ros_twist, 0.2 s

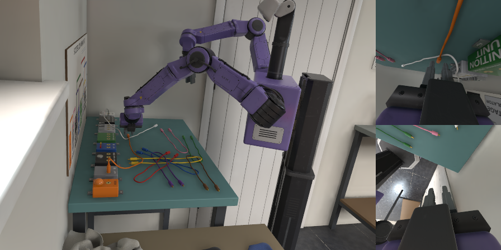R 439 -238 1079, -12 -18 -98, 87 -49 -1, 21. L 642 42 857, 31 -59 -75, 88 47 0, 20. Base. Camera 138 1305 1349, 17 -94 -31, -97 -22 11

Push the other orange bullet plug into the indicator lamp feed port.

right_twist: {linear: {x: 0.000, y: 0.000, z: 0.000}, angular: {x: 0.00, y: 0.00, z: 0.00}}
right_gripper: {position: 0.021}
left_twist: {linear: {x: 0.008, y: -0.012, z: -0.044}, angular: {x: 0.00, y: 0.00, z: 0.00}}
left_gripper: {position: 0.020}
cmd_vel: {linear: {x: 0.000, y: 0.000}, angular: {z: 0.00}}
